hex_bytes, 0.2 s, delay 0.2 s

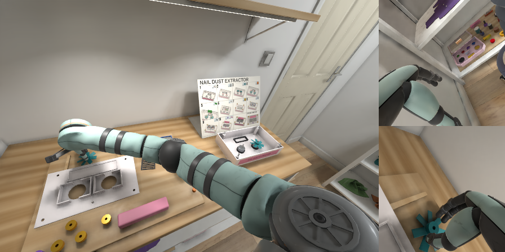R -362 489 360, 0 100 -1, -66 0 75, 30, tips 13 18 104, 18 60 105, 3 60 105. L -254 856 -303, 0 100 0, 59 0 -80, 81, tips 13 10 103, 18 -89 104, 3 -89 105. Base. Head -37 31. Camera 1325, 7 63 77, 99 -11 0

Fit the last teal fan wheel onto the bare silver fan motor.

80380881D8008008009FE800800800800800800800800800800800800800800800000800800800800800800800800800800800800800800
